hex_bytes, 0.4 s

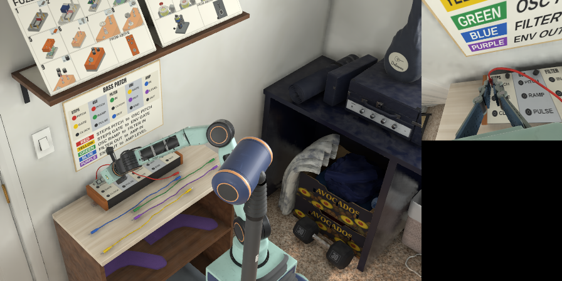R -434 1436 1542, -57 72 39, 59 2 81, 9. Base. Camera 1532, 1 62 78, 100 -1 0

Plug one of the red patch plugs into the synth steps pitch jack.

7B17FB857800800800FFF800800800
